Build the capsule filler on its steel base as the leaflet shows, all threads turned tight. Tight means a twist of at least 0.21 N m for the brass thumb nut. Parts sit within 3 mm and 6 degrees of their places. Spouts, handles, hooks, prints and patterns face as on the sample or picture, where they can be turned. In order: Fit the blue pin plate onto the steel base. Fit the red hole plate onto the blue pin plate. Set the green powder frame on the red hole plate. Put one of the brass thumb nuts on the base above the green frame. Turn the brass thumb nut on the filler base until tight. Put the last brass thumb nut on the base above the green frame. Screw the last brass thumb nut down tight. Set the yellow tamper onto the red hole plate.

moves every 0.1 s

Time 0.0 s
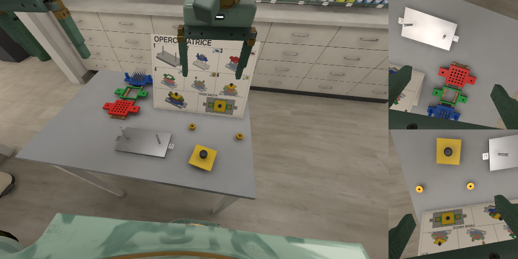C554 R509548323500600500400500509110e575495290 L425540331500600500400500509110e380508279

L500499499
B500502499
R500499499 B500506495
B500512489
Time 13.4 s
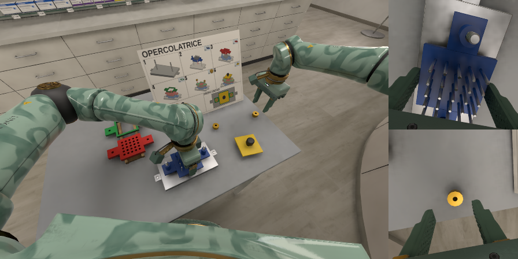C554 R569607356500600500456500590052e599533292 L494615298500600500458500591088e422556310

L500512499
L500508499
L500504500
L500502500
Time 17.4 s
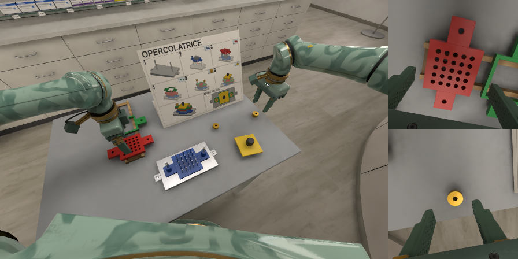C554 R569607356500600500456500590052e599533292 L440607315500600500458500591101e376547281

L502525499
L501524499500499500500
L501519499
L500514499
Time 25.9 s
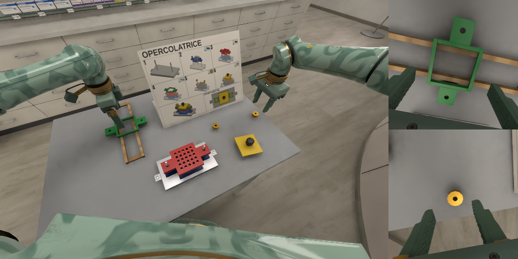C554 R569607356500600500456500590052e599533292 L429604340500600500459500591100e380547286

L500505500
L500512500
L500521500500499500500
L500526500
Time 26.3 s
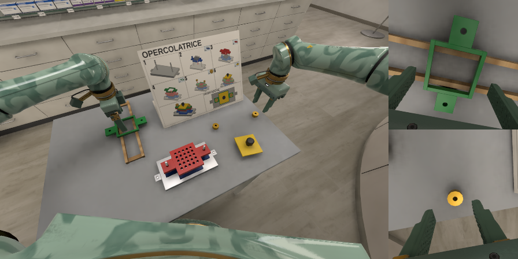C554 R569607356500600500456500590052e599533292 L429611340500600499458501591100e381550286

L500524500
L500519500
L501514499
L500510499
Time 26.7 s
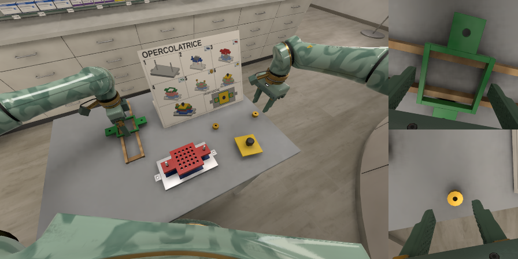C554 R569607356500600500456500590052e599533292 L429619340500600499458501591100e382554286

hold
hold
hold
L500499500500500500476
hold
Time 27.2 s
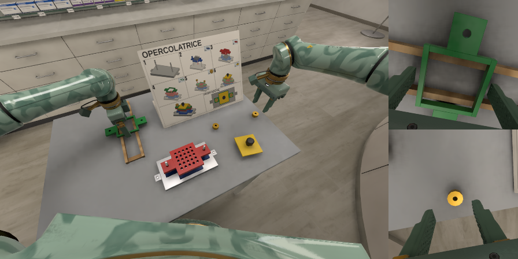C554 R569607356500600500456500590052e599533292 L429620341500600500458500591092e382554286

hold
L500500499
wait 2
L500491499
L500481499
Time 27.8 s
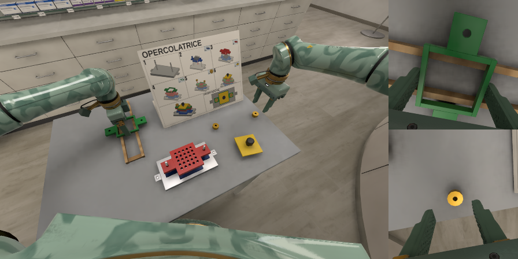C554 R569607356500600500456500590052e599533292 L429619340500600499458501591087e381554286

L501467499
L504456498
L514456491
L526463483500500500500
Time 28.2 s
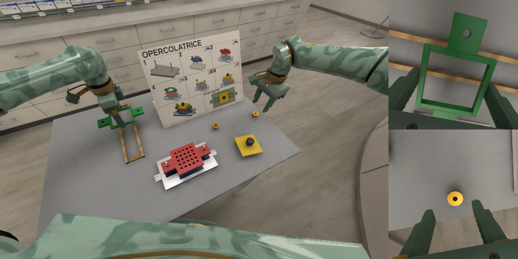C554 R569607356500600500456500590052e599533292 L432602339500600500458500591087e380546287

L537477477
L544490473500500500500
L546496471
L547498470
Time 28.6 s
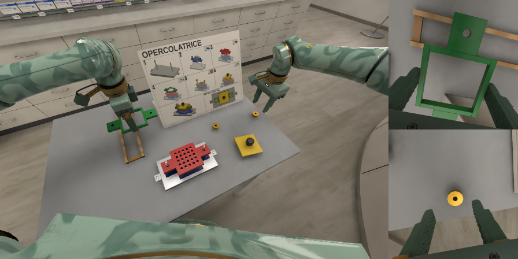C554 R569607356500600500456500590052e599533292 L447596329500600500458500591087e385543293

L547498470e524502521
L547498470
L547498470
L546498470
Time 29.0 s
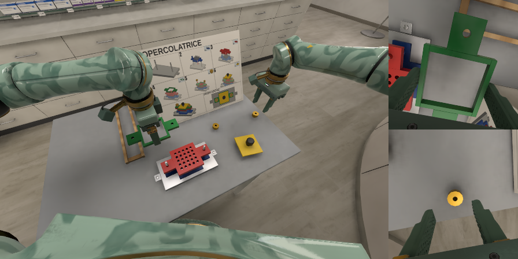C554 R569607356500600500456500590052e599533292 L467595315500600500458500591087e398543302

L546498470
L544498472
L539500475e540499515
L532503479e534504511
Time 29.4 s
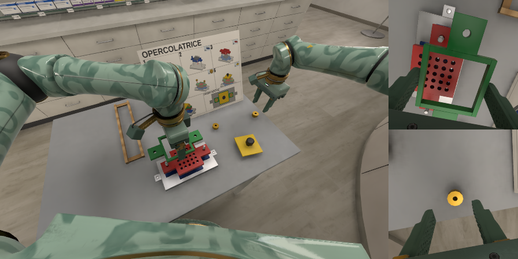C554 R569607356500600500456500590052e599533292 L486594303499600500458500591087e416540311

L520507487
L508510495
L502507498
hold
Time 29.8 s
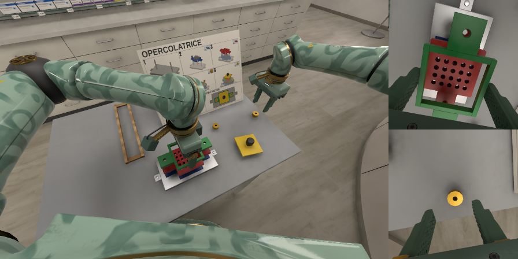C554 R569607356500600500456500590052e599533292 L493598298500600499458500591087e422543312

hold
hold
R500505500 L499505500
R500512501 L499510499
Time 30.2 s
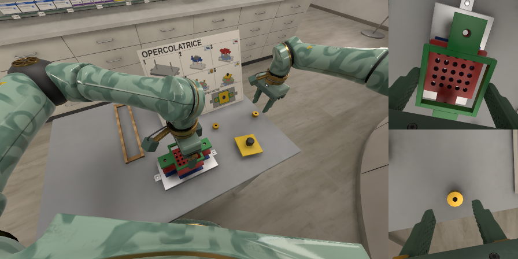C554 R569608356500600500456500590052e599533292 L493599298500600499458501591087e422544312

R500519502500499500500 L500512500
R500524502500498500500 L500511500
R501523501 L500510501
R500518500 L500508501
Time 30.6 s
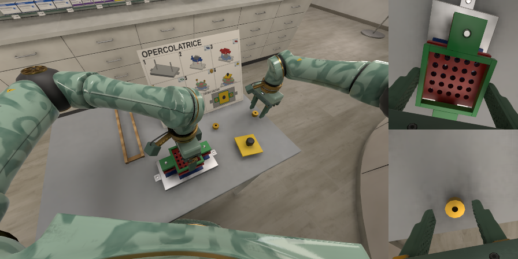C554 R569618357500600499455500589052e596539293 L493604298500600499458501591087e422548312

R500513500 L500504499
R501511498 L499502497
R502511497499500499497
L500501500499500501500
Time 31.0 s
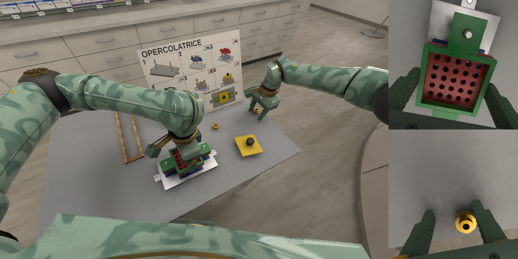C555 R569622357500600500455500589049e596542293 L493605297500600499458501591087e422549311

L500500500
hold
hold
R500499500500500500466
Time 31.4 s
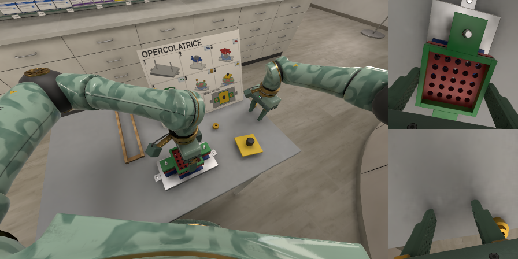C554 R569622357500600500455500589035e596542294 L493605298499600499458501591087e422549311

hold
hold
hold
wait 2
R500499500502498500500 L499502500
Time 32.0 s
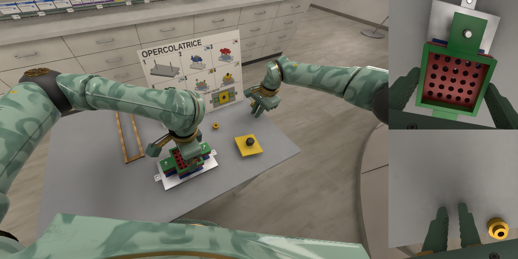C554 R569622357500600500454500589015e596542294 L493606298500600499458501591087e422549311

R500498501504495500505 L499504500
R501497502507491500500 L500503499
R501496503509488499505 L500501499500500500513
R502496504510486498500
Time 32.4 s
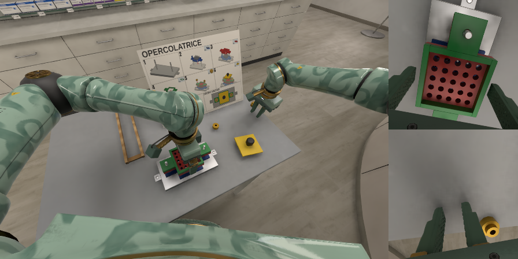C554 R569620358500599512441491580024e600540291 L493607298500600499458501591100e422550311

R501496504511485498504 L500499500
R501495504511485497500 L500492500
R502495504511485496503 L499483500
R501495504511485496500 L494472505e493480501
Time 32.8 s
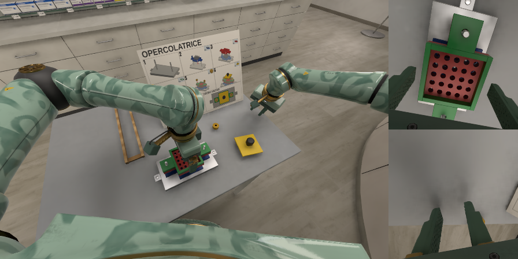C554 R570619360501596528424482562031e605539288 L493602298500600499458501591100e422547312

R501495504511486495504 L486465512e485477498
R502495505511486494500 L476471521
R501495504511486494504 L467483529
R501495504511486494500 L462492533
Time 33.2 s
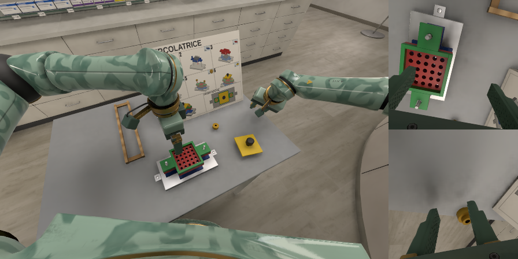C554 R571617362501590544411481541039e609538285 L481592309500600499458501591100e411540309

R501494504511487493504 L461495534
R502494504511487492500 L461497534
R502494504511487491503 L461497534
R502495504511488491500 L461497534501500500500
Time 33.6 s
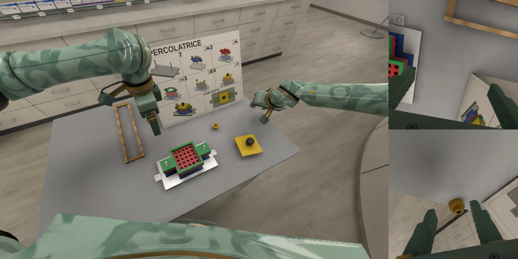C554 R571614364501581559403487519046e613538282 L464590325500600499458501591100e397540302

R502495504510489491503 L462497533e482506487
R501495503509490492500 L467498529
R501495503508492493500 L473498524
R501497501506494494500 L481498517
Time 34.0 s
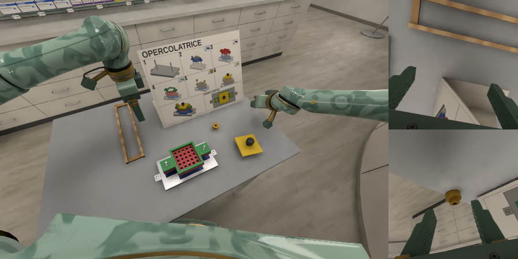C554 R571612366501572569400498504049e614538280 L451589337500600499458501591100e391542298

R501498501504497496500 L488499510
L495499505
L499499501
hold
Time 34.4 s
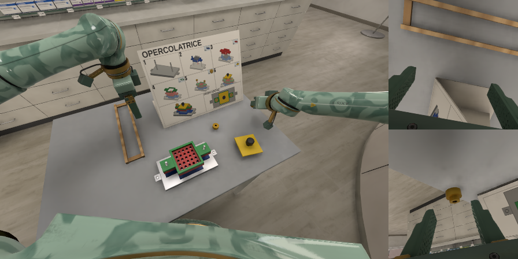C554 R572612366501571571400500502049e615539280 L449589339500600500458500591100e390542297

R500499499500499500500
hold
hold
R499505505
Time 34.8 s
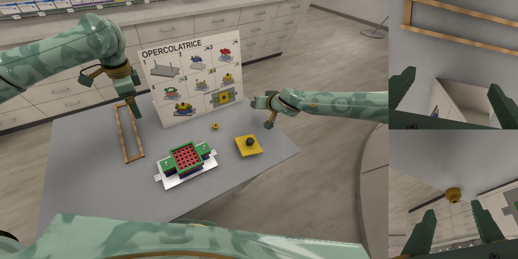C554 R572612366501571571400500501049e615539280 L449589339500600500458500591100e390542297

R499512511
R499516514
R499516515
R500512513
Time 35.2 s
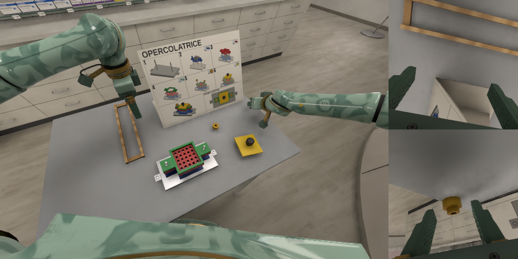C554 R571619372501571570400500501049e610543283 L449589339500600500458500591100e390542297

R500508509
R500504504
hold
hold
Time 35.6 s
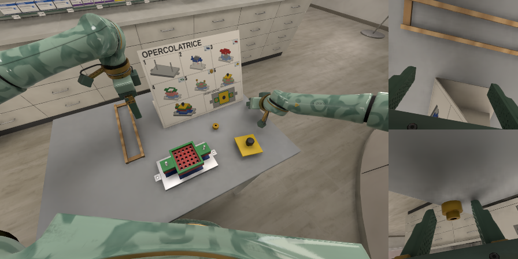C554 R571621374501571570400500501049e608545285 L449589339500600500458500591100e390542297

R500499499500500500466
hold
hold
hold
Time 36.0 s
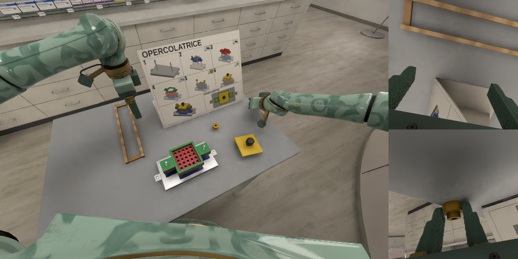C554 R571621374501571570400500501025e608545285 L449589339500600500458500591100e390542297

hold
hold
R500492499500501501500
R500485499499502503500
R498485497497503507500
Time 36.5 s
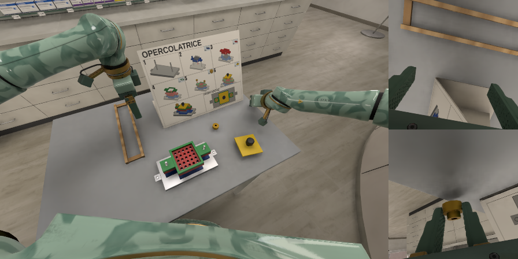C554 R571617374500572569400496503025e609543284 L449589339500600500458500591100e390542297

R497489495495505512500
R497493494494507514500
R497496494493508515500
R496497494492507515500
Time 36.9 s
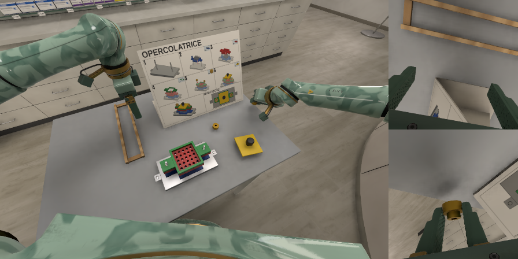C554 R570615372491577563404476515025e611541283 L449589339500600500458500591100e390542297

R496498494492507514500
R497498494492508514500
R497499493491508514500
R497500493491508514500
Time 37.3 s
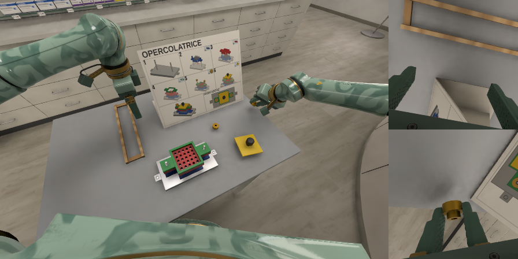C554 R568614369481582554414460531025e613541281 L449589339500600500458500591100e390542297

R496500494491509514500
R496500493490509513500
R497499493490508513500
R497499494490508513500
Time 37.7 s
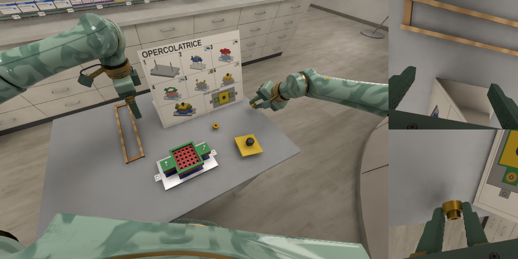C554 R567615366470585544429449548025e614543281 L449589339500600500458500591100e390542297

R497500494490509512500
R496500493490509511500
R497499493489508511500
R497499493488508512500
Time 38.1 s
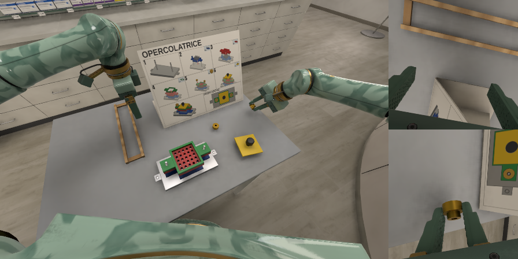C554 R566615364461585535446448566025e613545280 L449589339500600500458500591100e390542297

R497499494489509512500
R496499494488509511500
R496499494488508510500
R497498494488508510500
